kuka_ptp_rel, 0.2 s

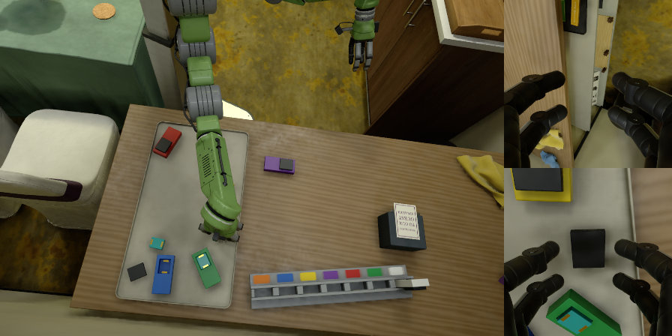R joints 55 5 61 34 44 -124 -19, 366 -598 52, 0 0 -100, 99 14 0, 50, tips 18 -33 146, 18 32 146, -18 32 146, -18 -33 146. L joints -1 -26 88 58 58 -119 -20, 547 114 190, 37 -31 -88, -31 85 -43, 42, tips 19 29 147, 18 -29 147, -18 -28 147, -18 29 147. Torso joints 722. Base. Camera 440 -746 981, -7 38 -92, 90 42 10

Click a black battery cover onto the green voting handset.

R: PTP_REL {A1 -0.12, A2 0.20, A3 -2.75, A4 0.43, A5 -1.95, A6 3.32, A7 -1.83}
R: GRIP(45.2)
R: SET_thumb({thumb_x 0.0, thumb_y 2.2, thumb_z 0.0})
R: SET_index({index_x 0.0, index_y -2.5, index_z 0.0})
R: SET_middle({middle_x 0.0, middle_y -4.2, middle_z 0.0})
R: SET_ring({ring_x 0.0, ring_y 3.6, ring_z 0.0})
L: PTP_REL {A1 0.06, A2 -0.03, A3 0.00, A4 0.02, A5 0.04, A6 0.00, A7 -0.04}
L: GRIP(42.5)
